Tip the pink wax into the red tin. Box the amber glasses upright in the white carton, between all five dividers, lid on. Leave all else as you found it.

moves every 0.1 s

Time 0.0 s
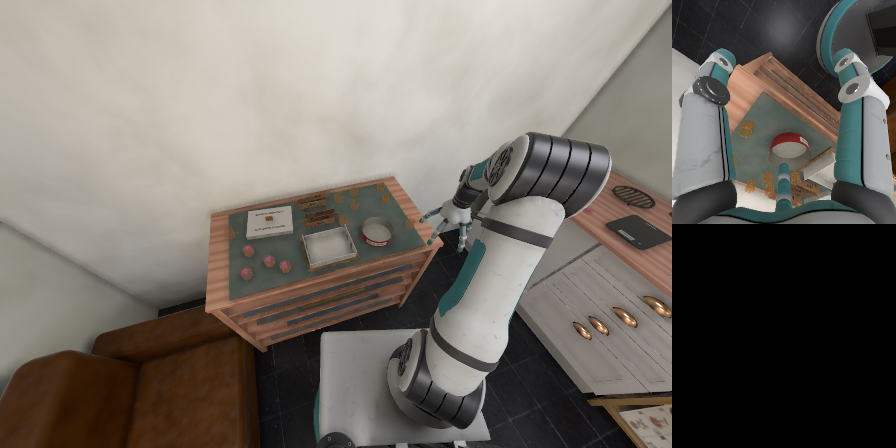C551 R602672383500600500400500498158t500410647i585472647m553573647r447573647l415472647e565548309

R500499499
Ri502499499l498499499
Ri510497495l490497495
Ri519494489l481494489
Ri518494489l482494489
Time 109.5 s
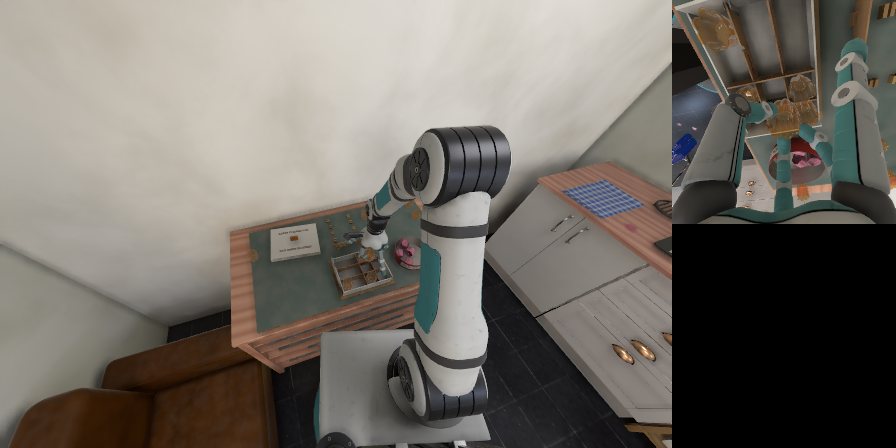C551 R530692370501600500579499561036t500474645i595469643m515521645r485521646l403468642e537546312

R495508482500520501500
R498511491500509501500
R500508497
hold
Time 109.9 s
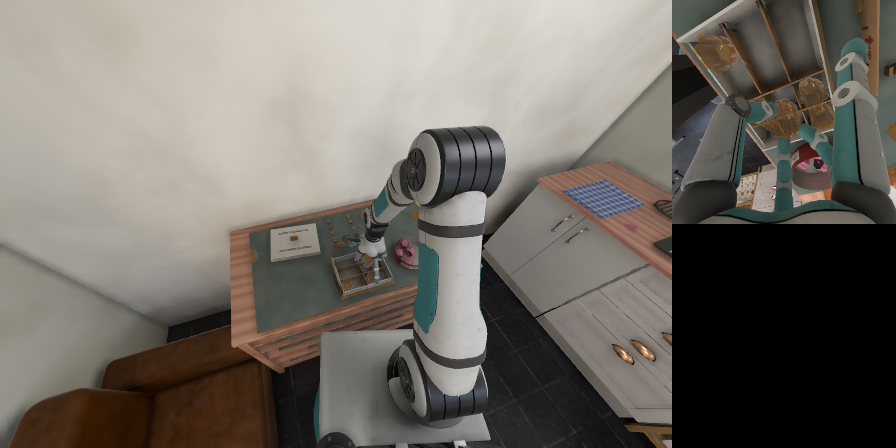C551 R529696366500600500587500550036t500474645i595469643m515521645r485521646l401468641e536547312

R501499499500500500500
hold
hold
R502506498
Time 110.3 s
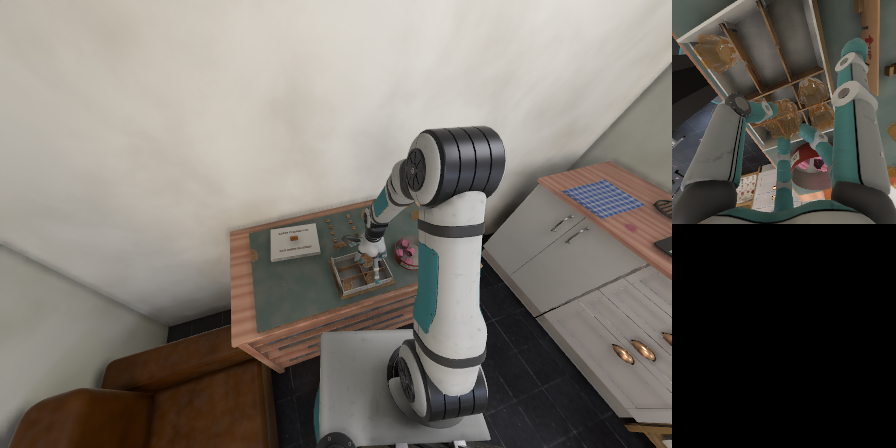C551 R529696366500600500587500550036t500474645i595469643m515521645r485521646l401468641e535547313

R502514498500501500500
R501521499
R501525499
R501521499
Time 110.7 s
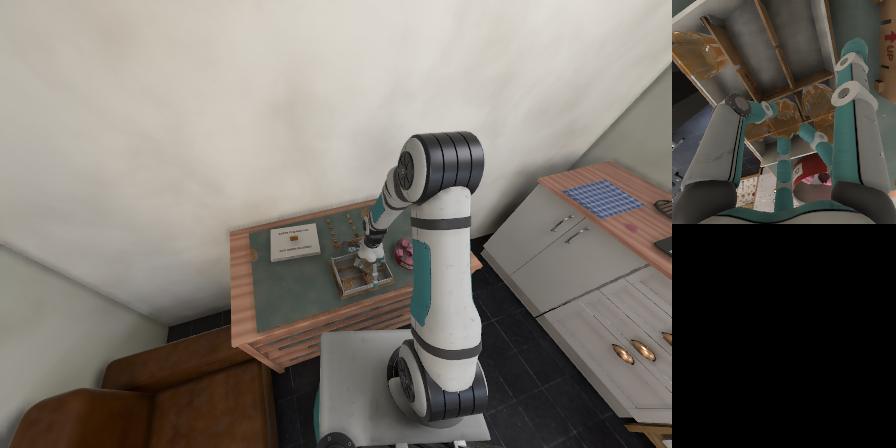C551 R529706366501600500587500549036t500474645i595469643m515521645r485521646l401468641e535552319

R501514498
R501506498
hold
R501500499500500501500
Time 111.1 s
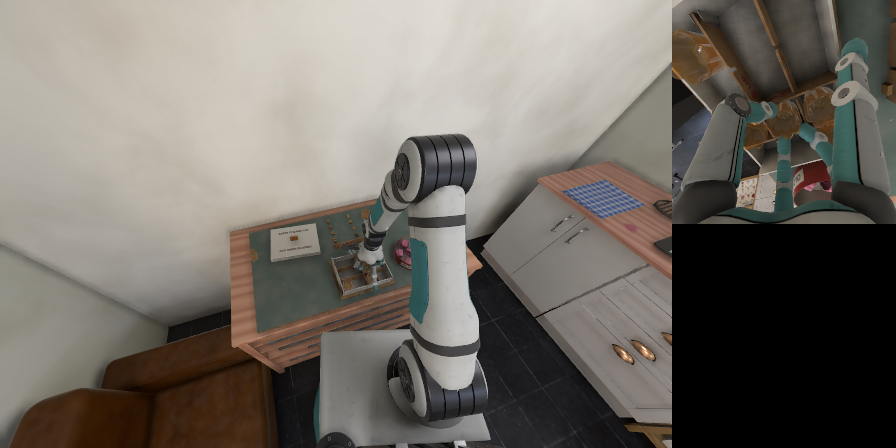C551 R529709366500600500587500549036t500474645i595469643m516521646r485521646l401468641e534554322

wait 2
Rt500511495i504499497m494493496r506491496
R501501499t500504499i501500499m498498499r502497499
Rt500499500i501500500m500501500r500501500
R501500499
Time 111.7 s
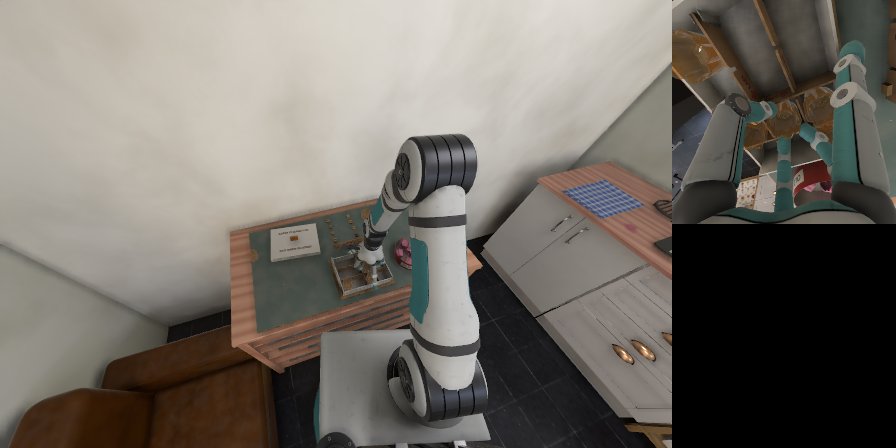C551 R529709366500600500587500549037t500474646i593470645m516522646r485522646l401468641e535554322

R501500499t500499500m500501500r499501500
R501498499t500499500m500501500
R501494499t500496500i504499498m502503500r497504500l497499498
R500488500501499500500t500496500i503499498
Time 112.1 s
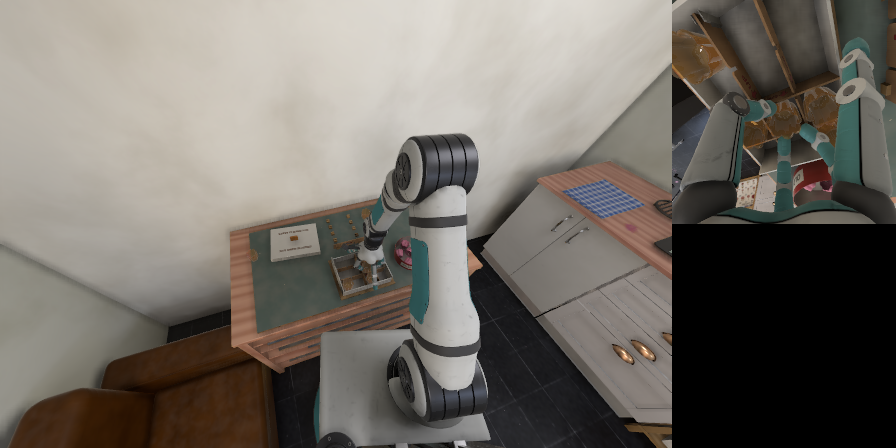C551 R529708366500600500587500549041t500471646i596469643m517523646r483523646l401468640e535554321

R498479504501493500500
R495474511501486500500i506498495l495498496
R491482520501477500500i509497493m501501501r499501501l492497494
R487493526501469500500t500499501i514495489l492497493
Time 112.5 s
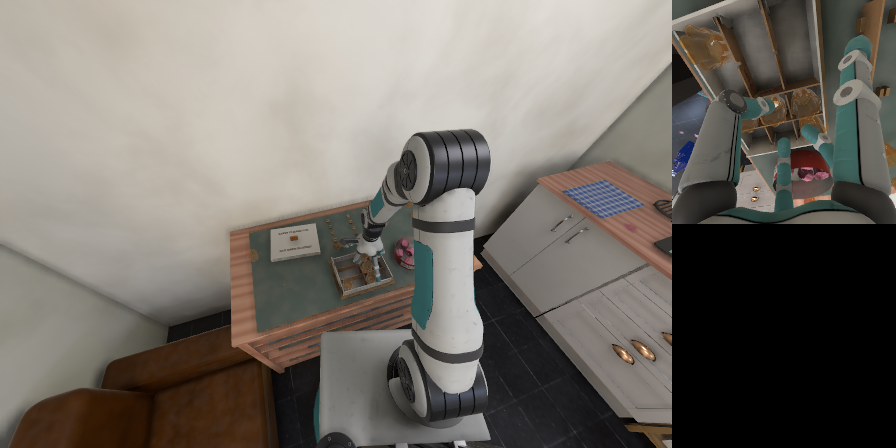C551 R527699370500600501578499562047t500468646i597469642m518525646r482526646l397467638e534550317

R486499529501466500500i513495490m501501501l493498494
R486499530502466500500i509497493m500501500l494498495
R486499529503466500500i504499497
R486499528502465500500i504499496
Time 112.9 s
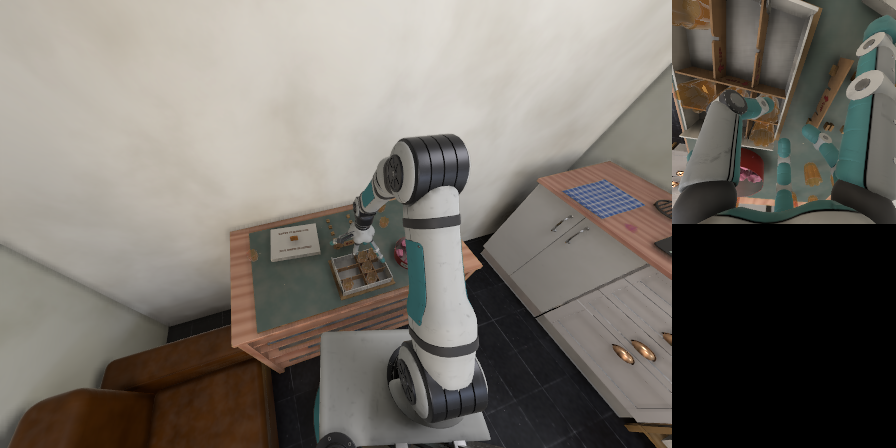C551 R520699385499600504531497595049t500467647i609465633m519526647r481527647l388463630e531555322

R486499529502465499500l499500499
R487501528503467499500
R489509524503472499500i502499498
R492517518502478499500l498499498
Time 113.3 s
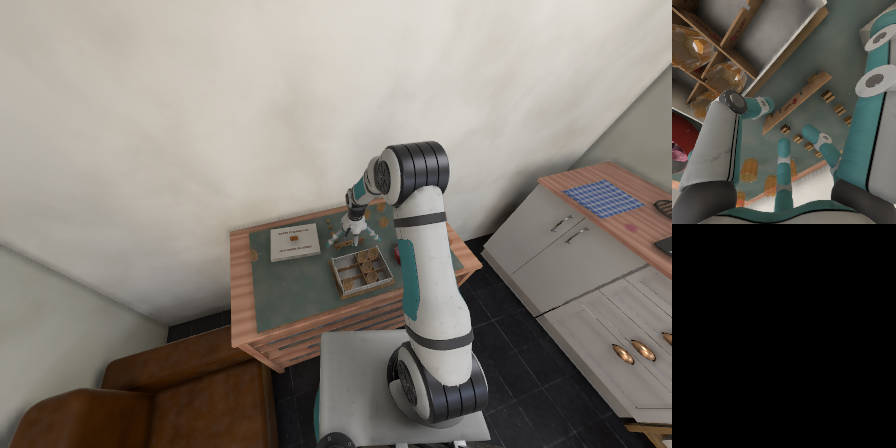C551 R514701397498600506482494598049t500467647i612464630m519527647r481527647l389464631e528561327

R496517509501487500500
R499513502
R501506499l499500499
hold
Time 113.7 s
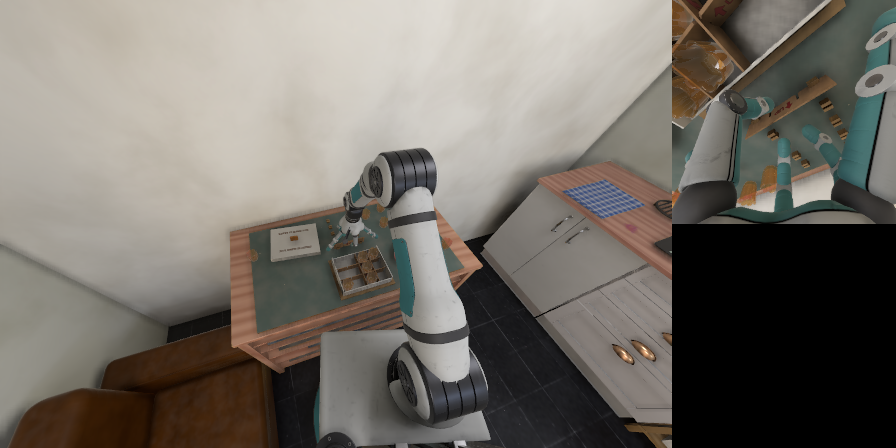C551 R513707400498600506471493595049t500467647i613463629m519527647r481527647l387463629e527566331

hold
R501502498t500504500m498497500r502497500
R502504497t500505500m497496500r503496500
R502505497t500505500m497496500r503496500
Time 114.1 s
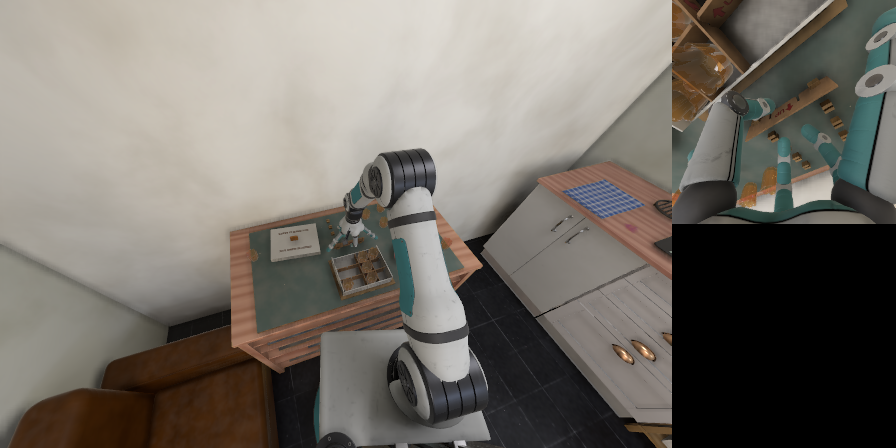C551 R513708400498600506471493595046t500469647i613463629m518526647r482525647l389464631e527567331

R501504498501499500500t500505500m497496500r503496500
R501504499t500505500m497496500r503496500
R501503499500500500500t500505500m497496500r503496500
R501503499t500505500m497495500r503496500
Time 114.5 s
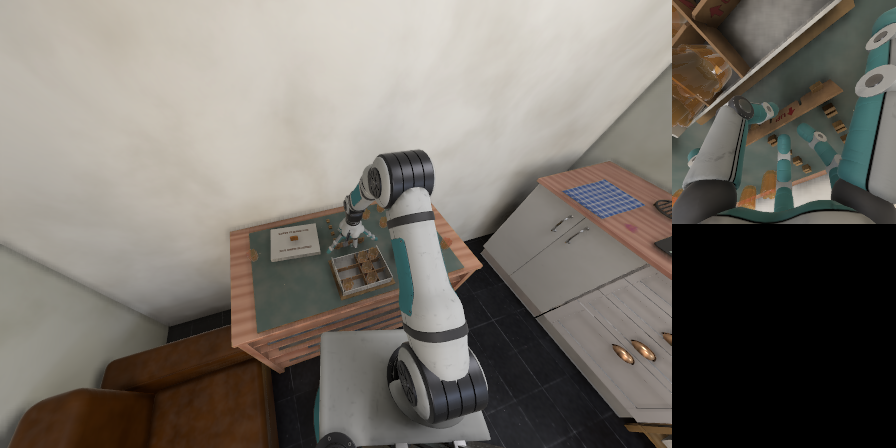C551 R513710399498600507470493595034t500475647i613463629m515521647r485521647l389464631e527568332

R501504499t500505500m497495500r503496500
R501503499t500505500m497495500r503496500
R501501499t500505500m497495500r503495500
R501500499t500505500m496495500r503495500
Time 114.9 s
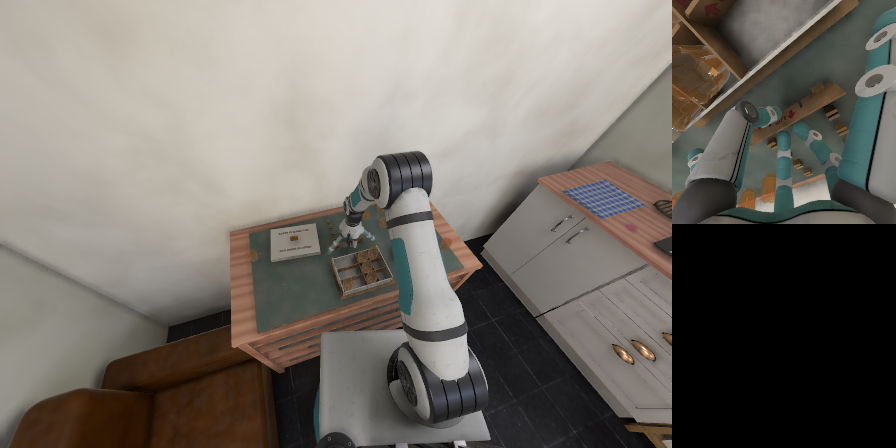C551 R513712399498600507471493595023t500481647i613463629m512516647r488516647l389464631e527569333

R501501499t500505500m496495500r503495500
Rt500505500m496495500r504495500
R501500499t500505500m496495500r504495500
R501500499t500506499m496495499r504495499
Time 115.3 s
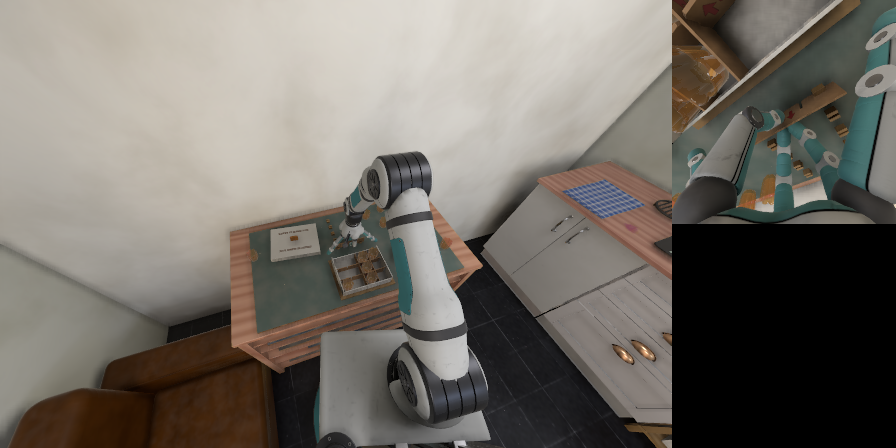C551 R513713399498600507471493595008t500488647i613463629m507510648r492510647l389464631e527570333

R501500499t500506500m495494501r504495499
Rt500505500r505494502
Rt500501500m497497498r505494501
R501498499t500504497i499500501m495494494r504496495l499500499
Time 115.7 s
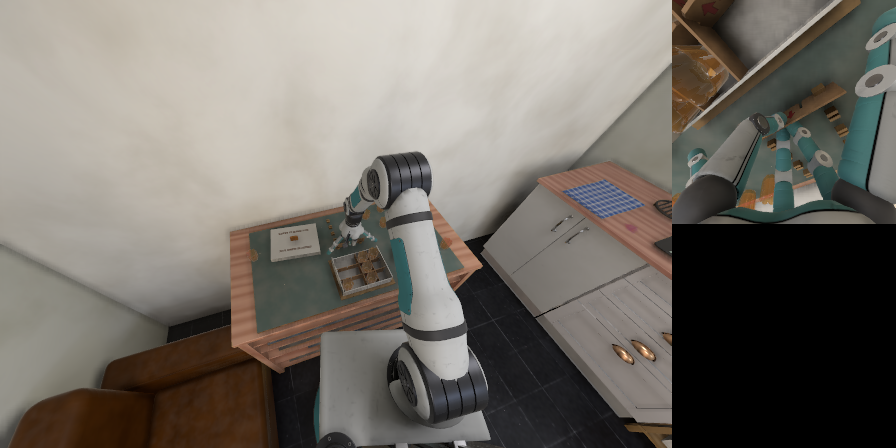C551 R513713399498600507471493595003t500492648i613463629m506508651r493508651l389464631e527570333

Rt500508494i494502505m493492492r506493490l502501502
R501498499t500511493m492490492r507492490l505502504
R501496499t500510494i494502505l507502506
R501495499i494502505l507502505
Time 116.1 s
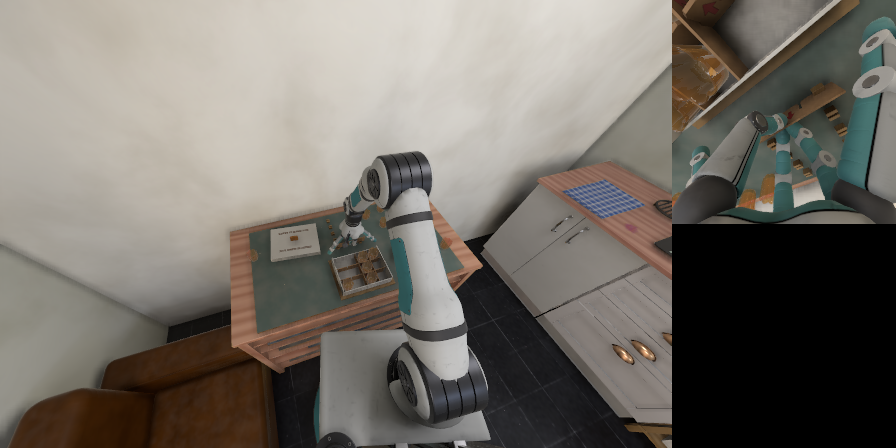C551 R513712399498600507471493595001t500493646i607465634m505507648r493507648l393466635e527569333

R501495499i494502505l506502505
R501495499i494502504l506502504
R501495499i494502504l506502504
R501495499i494502504l503501502
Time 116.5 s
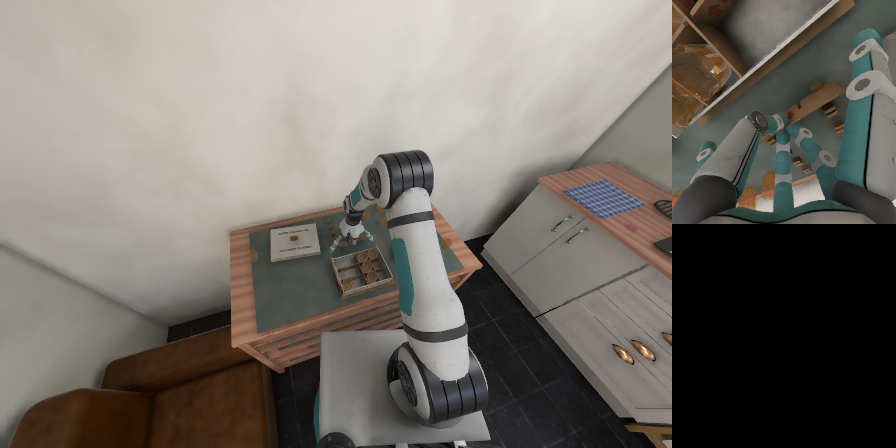C551 R513710399498600507471493595001t500493646i600467639m505507648r493507648l401468640e527568332

R501495499i493502504l503501502
R501495499i493502504l503501502
R501494499
R501494499i495502502
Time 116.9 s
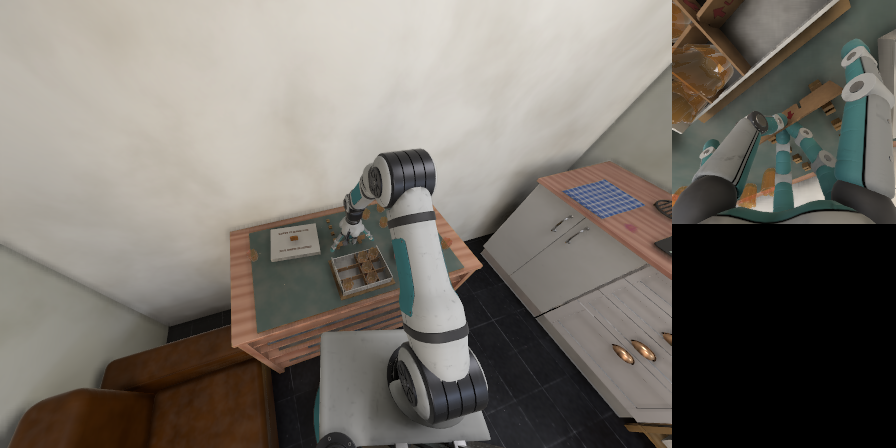C551 R513708399498600507471493595001t500493646i593470643m505507648r493507648l404469642e527567331

R501493499
R501487499
R501479498500499500500
R501473492500492500500
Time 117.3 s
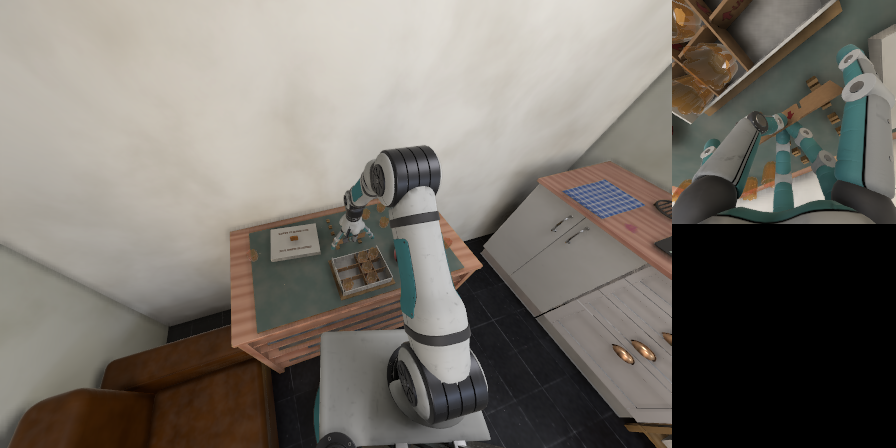C551 R513703399498600507470493595001t500493646i589471645m505507648r493507648l405469643e528563329

R500472484500483499500
R500481476499474499500
R499494471499467499500
R499500469499464499500
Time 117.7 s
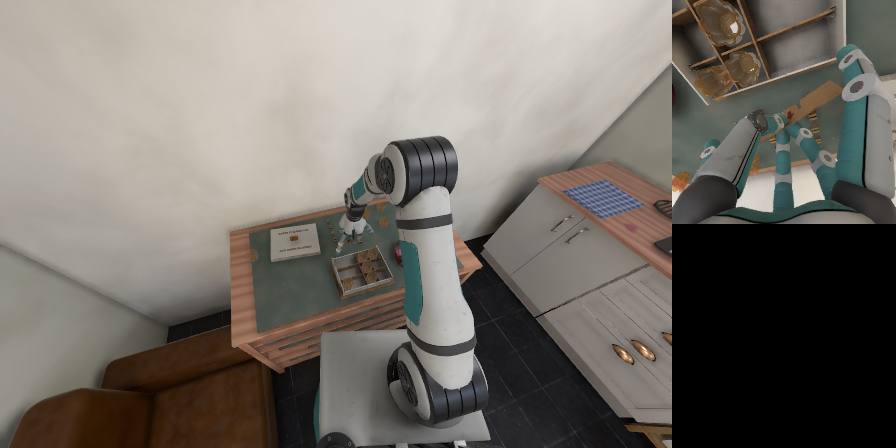C551 R512695392497600506443494582001t500493646i589471645m505507648r493507648l405469643e528555322

R500500468499463499500
R500500468499463499500
R500500468499463500500
R499500469499464500500
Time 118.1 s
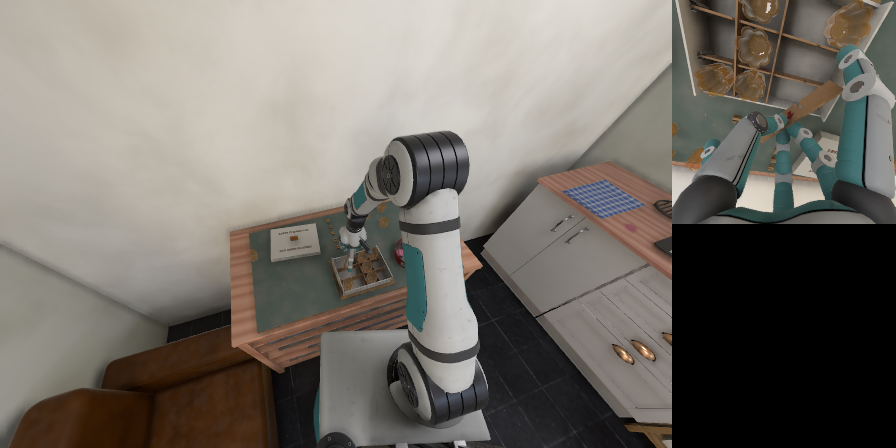C551 R512696378496600503408496538001t500493646i589471645m505507648r493507648l405469643e528550316

R499500469499464500500
R500500471499466501500
R500500475499471501500
R500500481500479500500
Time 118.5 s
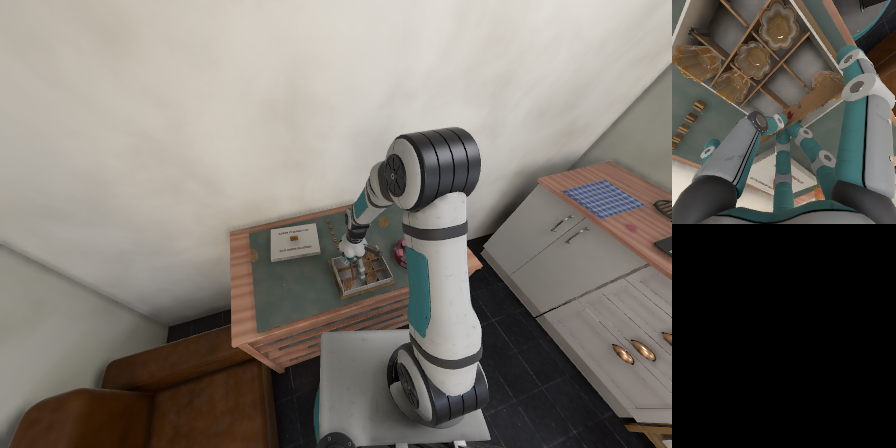C551 R511696364495600499402495481001t500493646i589471645m505507648r493507648l405469643e528547312

R501499488500487500500t500508495m494490493r508492493
R501499494500494501500
hold
R501499499500500500500
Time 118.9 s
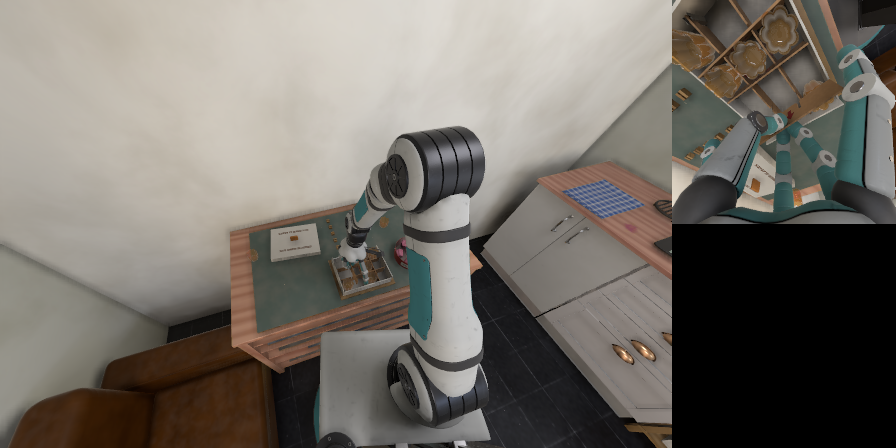C551 R511696361495600498405494469001t500493646i589471645m506506648r494507647l405469643e528546311

hold
hold
Ri506498497m494491494l498499498
Rm496494496r505495496
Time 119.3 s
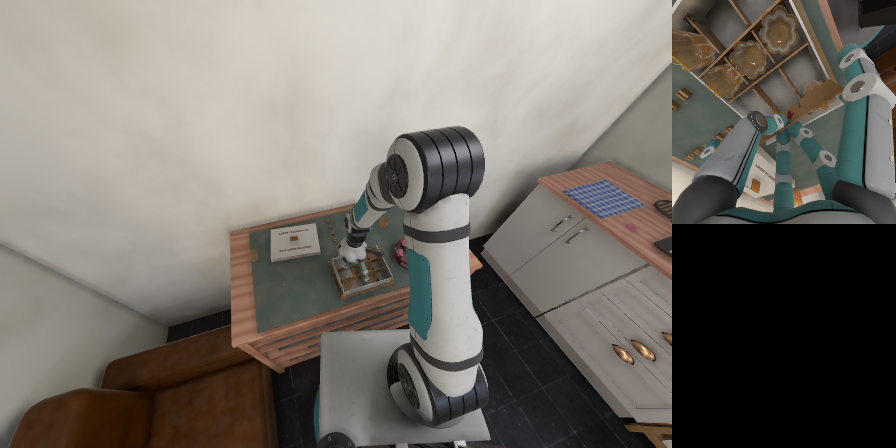C551 R511696361495600498405495470001t500493646i592470644m506506648r494507647l404469642e528546311

Ri506498497
Ri506498497l498499498
Ri506498496l497499498
Ri505498497l496499497
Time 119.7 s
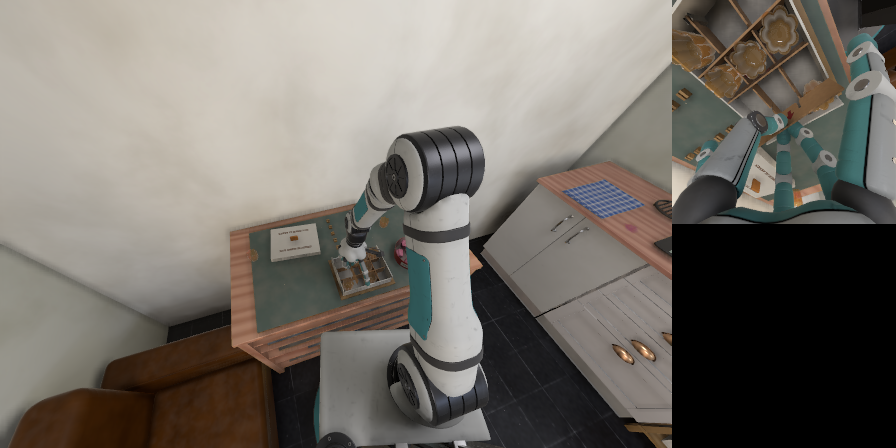C551 R511696361495600498405495470001t500493646i599468640m506507648r494508648l402468640e528546311

Rt500507496i504499497m497495498r504495497l496499497
Ri505499497m497495497l496499497
hold
hold
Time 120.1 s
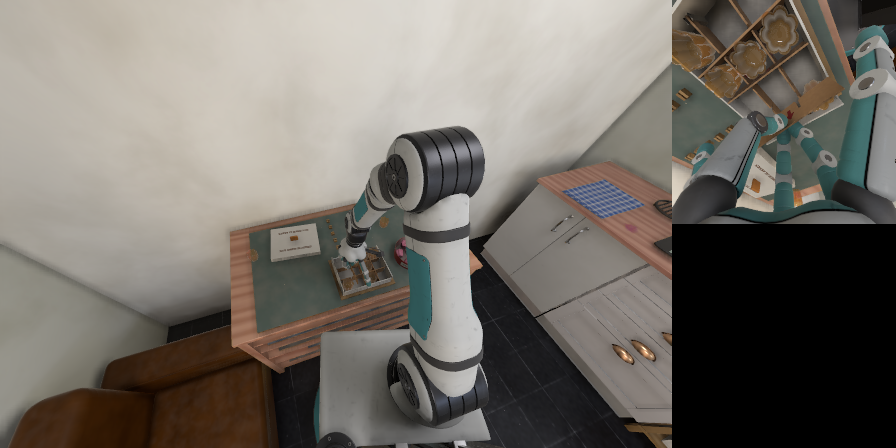C551 R511696361495600498405495470002t500494646i604467637m506507648r494508648l398467637e528546311

R502505500499500502500
R503511501499501503500
R503512501
R502510499
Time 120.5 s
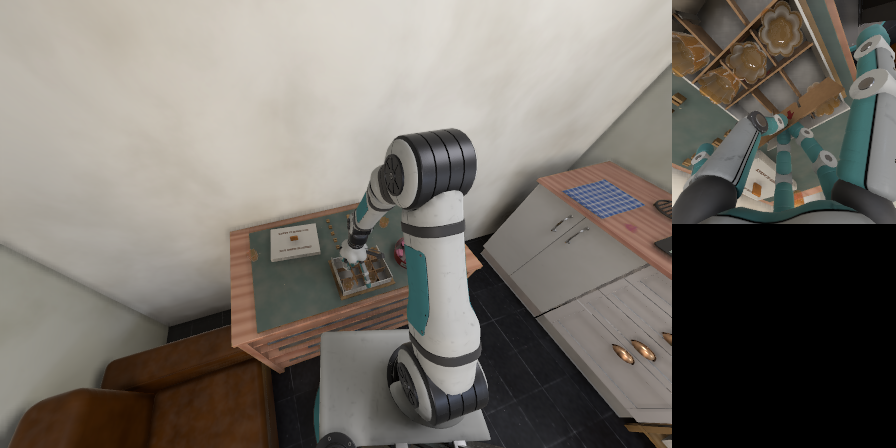C551 R511700361492600497405492470002t500494646i604467636m506508648r494508648l397467637e528549314

R501509498500501500500
R500507498500502500500
R500504498499502500500
R501503498498501500500
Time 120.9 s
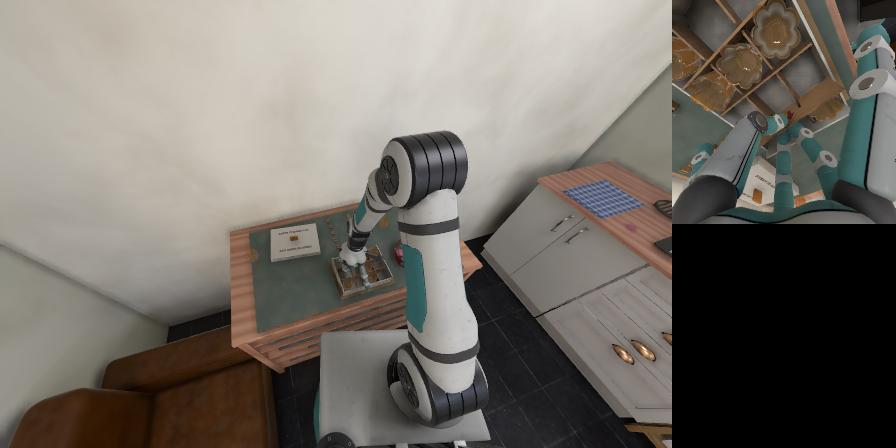C551 R511704361493600496404492473002t500494646i604467636m506508648r494508648l397467637e528551316

R501503499497501499500
R501504500496501499500
R500507500496501500500
R500509501
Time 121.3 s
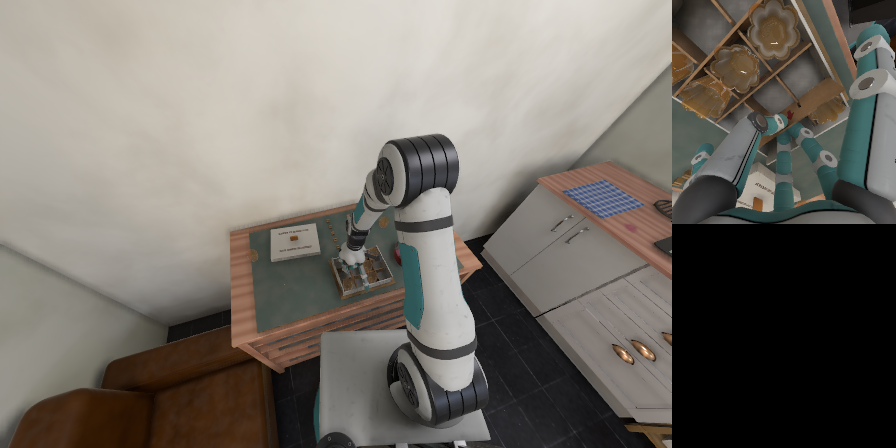C551 R511706361493599491404491475002t500494645i604467636m506508648r494508648l397467637e527554320

R501508500499500501500
R501505499
R501504499500500501500
R501504499500500502500
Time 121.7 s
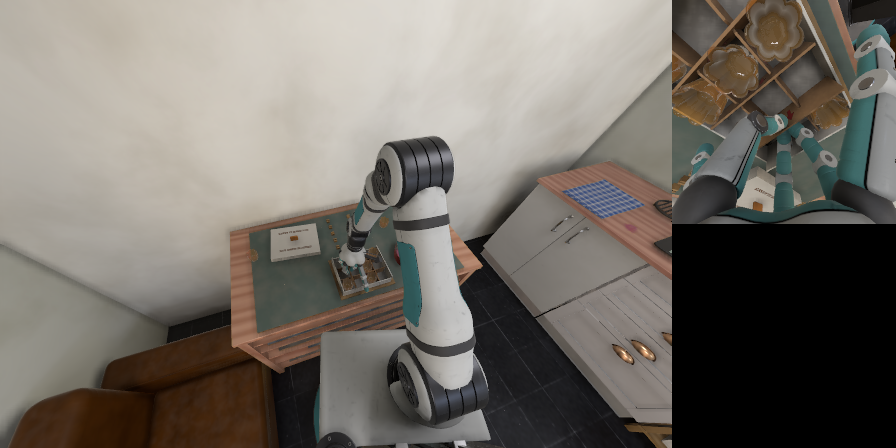C551 R511709361492599490404490475002t500494645i604467636m506508648r494508648l397467637e527556322

R502506499
R502507499499500501500
R501507499499500502500
R501507500
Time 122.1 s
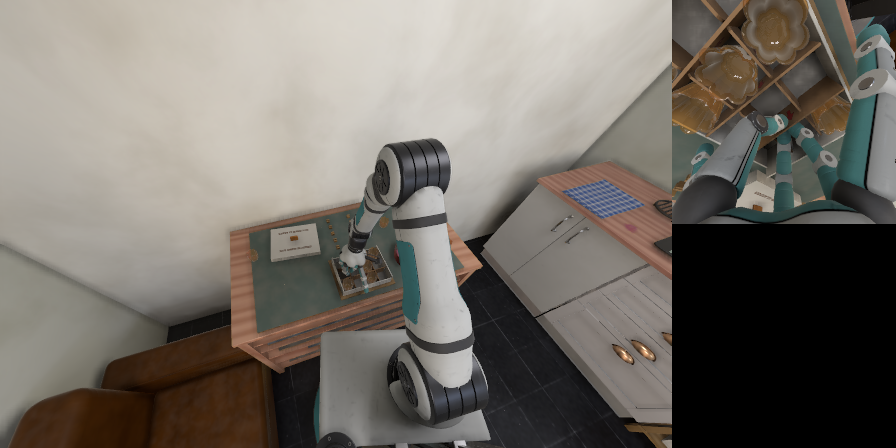C551 R511712361489599489404487475002t500494645i604467636m506508648r494509648l397467637e527558324

R502504499
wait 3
R501501498t500505497i501499499m498496497r503496497l497499497
Rt500502499m499498499r501499499l499500499
Rt500499500i500501500m500501500r500501500l501500500
R501499499i499501501
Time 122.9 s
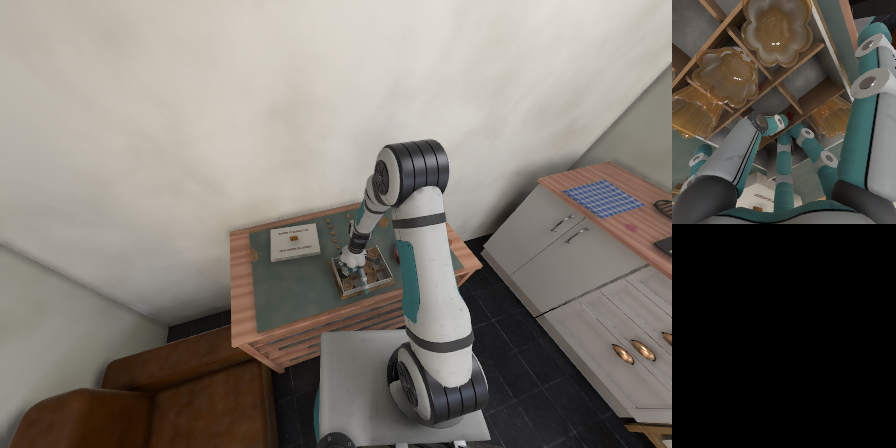C551 R511713361489599489404487475002t500494645i605466636m507509648r493509648l396466636e527559325

Rt500498500m501500500r499500500l501500501
R501497499m501501500r499501500
R501490499t500497500m502502500r498502500
R501483499501500500500t500492500i503499498m503505499r497504499l497499498
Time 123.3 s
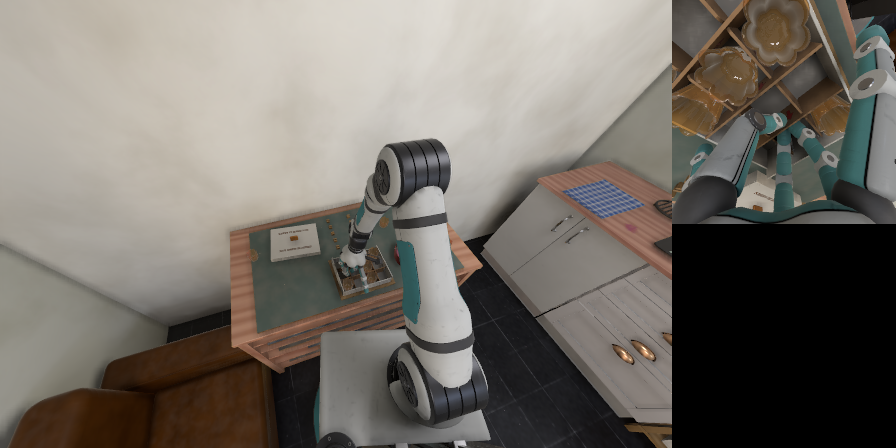C551 R511711361489599489404487475007t500492645i604467637m508510649r492511648l397467636e528557323

R504481499503499497500t500489501i506497495m504507499r496506499l495498497
R508483501506498495500t500488501i507497494m505507499r495507499l492498495
R509491501507497494500t500493501l494498496
R509499501506497493500i504499497l496499496
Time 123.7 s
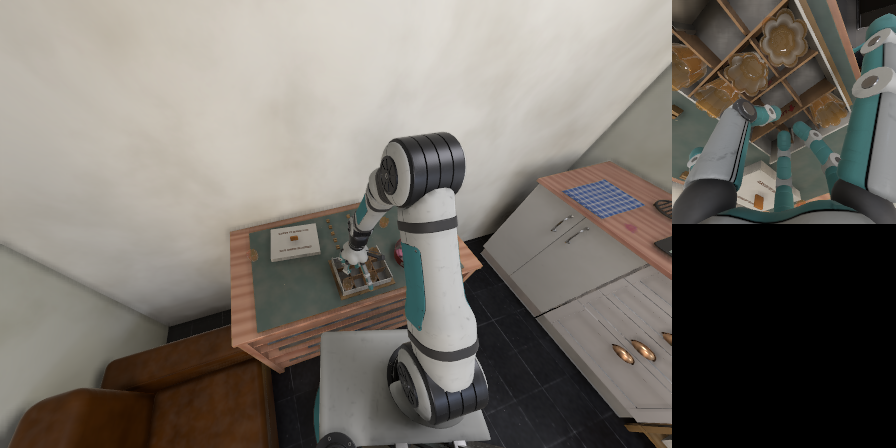C551 R514705362496600496404495471025t500479646i610464631m512517647r488517647l390464631e528552318

R505505501504499496500i502499498m501501500r499501500
R502508500502500499500t500499500l498499498
R502509499l498499498
R501508499i503499497
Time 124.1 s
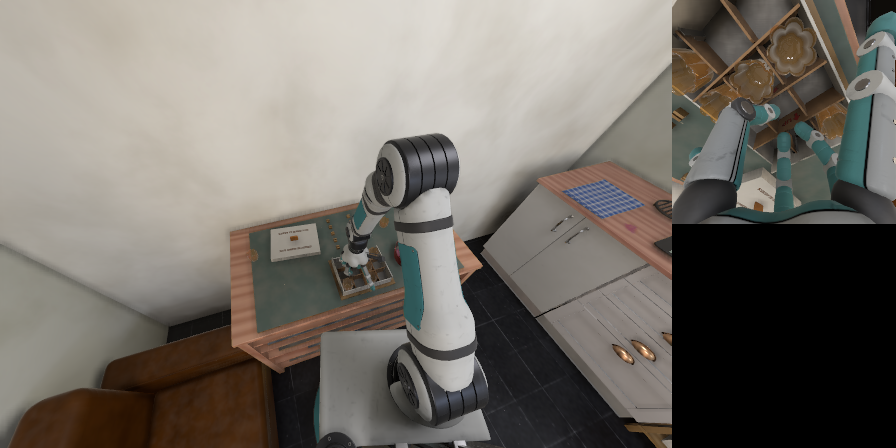C551 R515708362500600500405500470028t500478646i610464632m513518647r487518647l389464631e526553319

R501505499l498499498
hold
Rm499502500l499500499
hold
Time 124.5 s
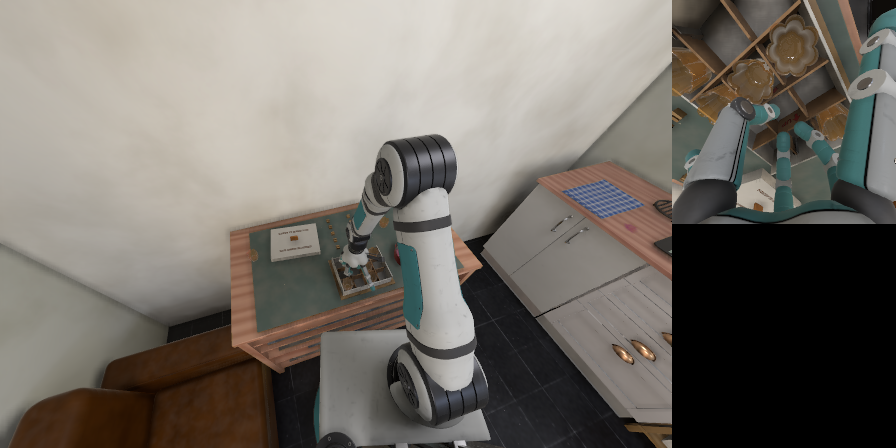C551 R515709363499600500405499470027t500478646i612464630m514516646r487517646l387463629e526554320

Rm499503501r500502501
R502502498t500498500m500505501r498504501
R502496498t500494500m503509501r495508501
R499488499t500491500m507512501r493512501
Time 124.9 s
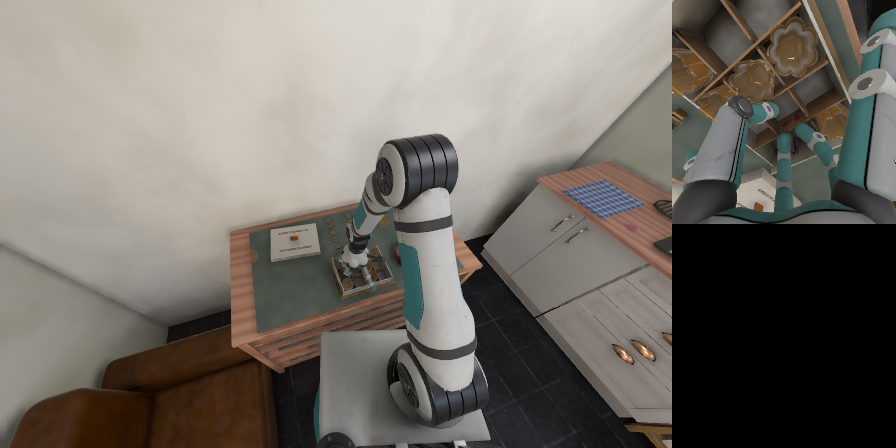C551 R515708362499600500405499470032t500476646i612464630m513520646r486519646l388464629e527553319

R489479501500503499500t500489500m508510500r493511500
R477474503500507500500t500489500m507508500r493509500
R463481505500510500500t500490500m506507500r494507500
R453492507500512500500
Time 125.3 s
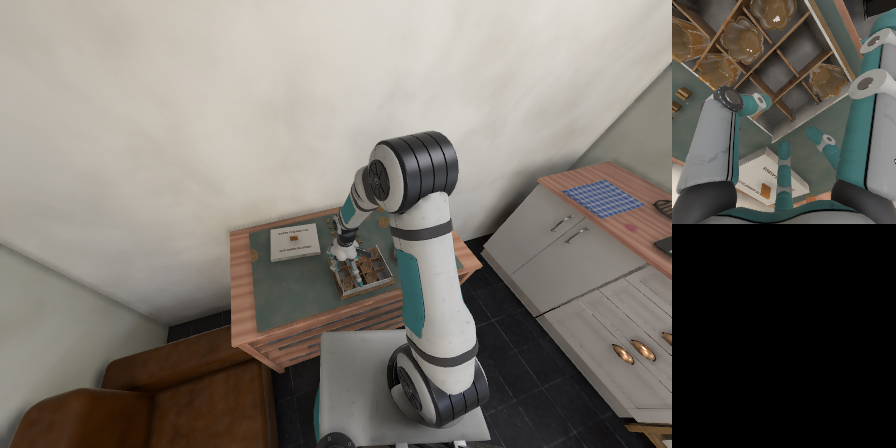C551 R502699365500600500402500482062t500461646i612464630m522532647r477532647l387463629e523550314

R448498509500514500500
R448499508500514501500m501501500
R449499508500514501500
R450499508500514501500
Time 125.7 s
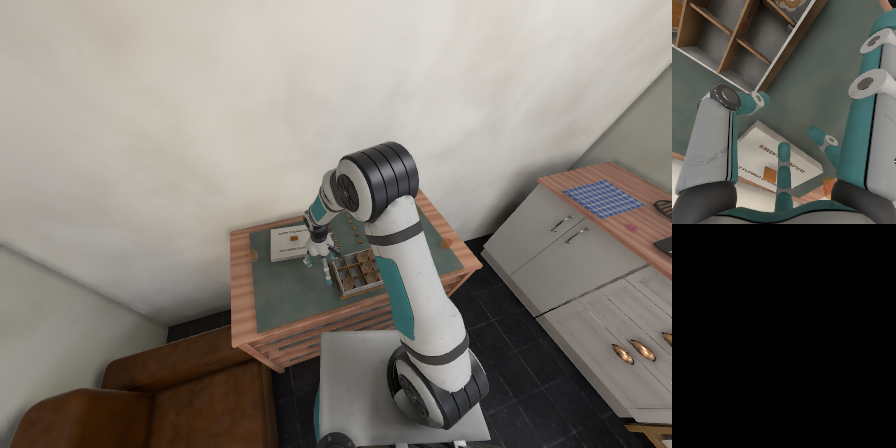C551 R479699369500600500400500503066t500459646i612464630m524533647r476533647l387464629e512555315

R449499508500514501500
R449499508500514501500
R449499508500514501500i501500499
R449499508500514501500
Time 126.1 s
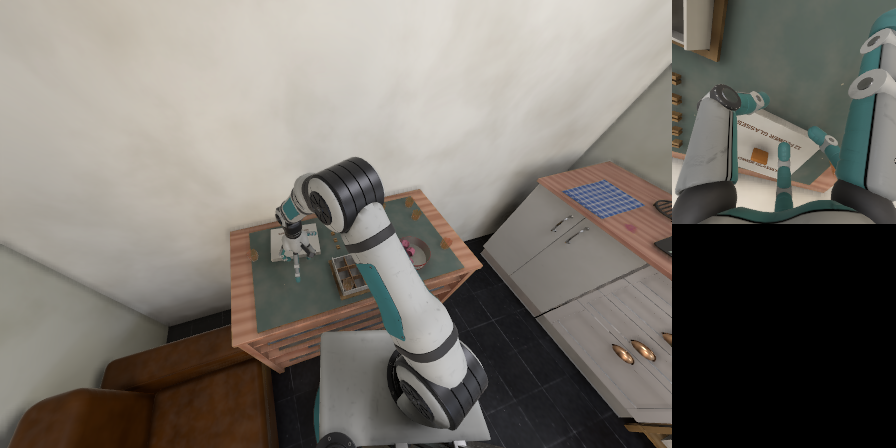C551 R455699373500600500403500525066t500459646i612464630m524533647r476533647l387464629e501562316

R449499508501513501500
R449499508501513500500i502499498
R449499508500514500500
R449499508500514501500
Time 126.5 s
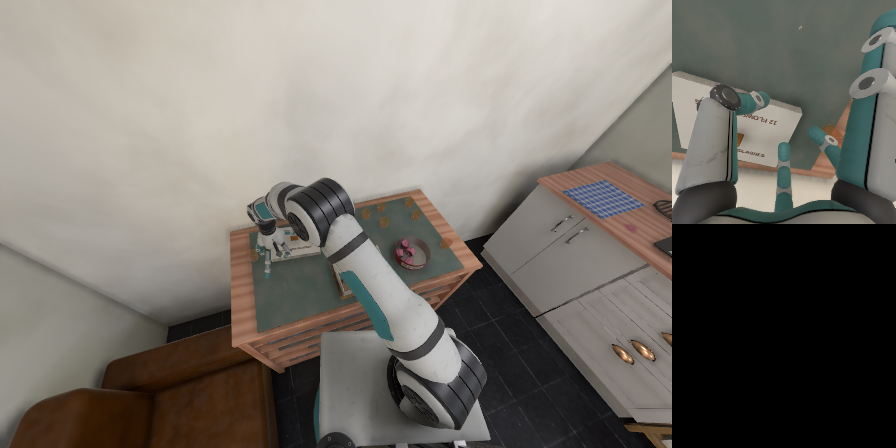C551 R432699377501600500411501545066t500459646i613463629m524533647r476533647l387464629e490574317

R449499508500514501500i501500499
R450499508501513501500
R455501507501512501500
R461503506500511501500
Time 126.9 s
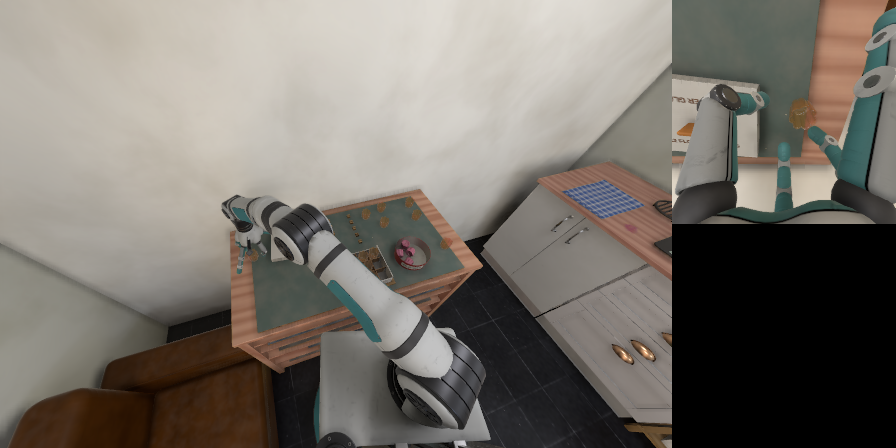C551 R411700381501600500421501562066t500459646i613463629m524533647r476534647l387464629e480591318

R473506504500507501500
R486509502501504501500
R495506501
hold
